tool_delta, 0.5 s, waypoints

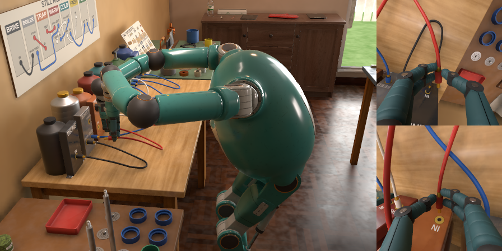R -349 753 1483, 2 93 37, -9 37 -92, 7, tips 0 -13 145, 12 10 146, -12 13 147. L -284 666 1234, -5 100 -1, 15 0 -99, 7, tips 0 12 144, 12 -11 146, -12 -14 146. Base. Camera 821, -1 45 89, 100 2 0

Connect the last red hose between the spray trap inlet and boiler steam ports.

R497499500500499500493t500524487i500482491m500480491 L500500500500500501493t500478488i500518492m500518492 B500500500
